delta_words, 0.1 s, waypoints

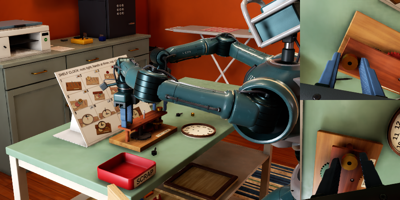R 37 508 1507, 0 100 0, 98 0 -18, 33. L -86 508 1338, 0 100 0, 40 0 91, 33. Base. Camera 604, 0 30 95, 100 0 0

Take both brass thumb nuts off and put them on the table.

R right 0 cw 27 L left 1 down 1 cw 27 B499500500
